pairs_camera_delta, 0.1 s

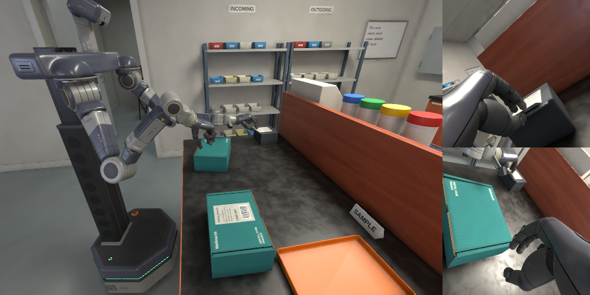R -69 -16 836, 10 86 50, 76 -39 52, 30, tips 15 24 125, 24 69 125, 7 70 125, -10 40 67, -22 39 60. L 204 -120 1206, 70 56 45, -68 71 17, 5, tips 15 -35 124, 24 -53 125, 6 -57 125, -10 -40 66, -21 -39 60. Base. Camera 1337, -2 -90 -44

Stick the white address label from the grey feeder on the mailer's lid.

R: position x=+13 y=+1 z=+5 rotation rx=-0.7 ry=-3.2 rz=-1.2 grip=+1 thumb thumb_x=+0 thumb_y=+0 thumb_z=+0 index index_x=+0 index_y=+0 index_z=+0 middle middle_x=+0 middle_y=+0 middle_z=+0 ring ring_x=+0 ring_y=+1 ring_z=-1 little little_x=+0 little_y=+0 little_z=+0 | L: position x=+11 y=-23 z=-8 rotation rx=-0.1 ry=+0.0 rz=+0.1 grip=-5 thumb thumb_x=+1 thumb_y=-11 thumb_z=-4 index index_x=-1 index_y=+2 index_z=-2 middle middle_x=+0 middle_y=+6 middle_z=-2 ring ring_x=+0 ring_y=+0 ring_z=-3 little little_x=+1 little_y=+0 little_z=-3
